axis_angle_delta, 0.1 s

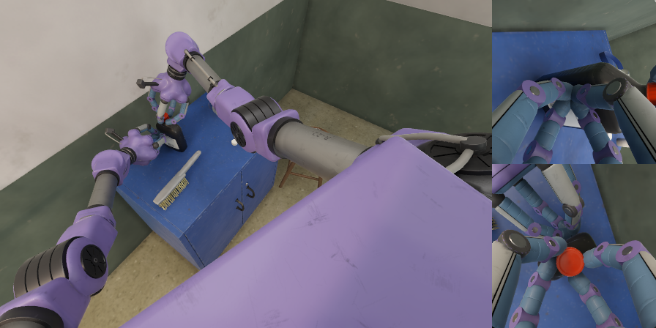R 805 -172 194, 15 44 -89, 73 -65 -20, 25, tips 0 -26 179, 16 12 173, -16 19 171, -23 -17 176. L 812 -125 107, 58 -68 -44, 47 -16 87, 0, tips 0 6 174, 10 -2 177, 1 -13 179, -8 -4 176. Camera 78 -41 839, 47 -33 -82, -57 -82 0

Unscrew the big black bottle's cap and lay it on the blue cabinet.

right position: -0.9 0.7 -0.9; rotation: 0.63 0.59 0.51 3.1; gripper: 1.0; thumb: 0.1 2.8 -1.8; index: -2.9 -1.2 -2.0; middle: 1.6 -3.1 -1.7; ring: 3.6 1.7 -2.4
left position: 0.3 -0.4 0.3; rotation: -0.11 -0.38 0.92 0.3; thumb: 0.0 -1.7 -1.1; index: -3.3 0.3 -2.5; middle: -0.1 3.7 -2.7; ring: 3.0 0.4 -2.3
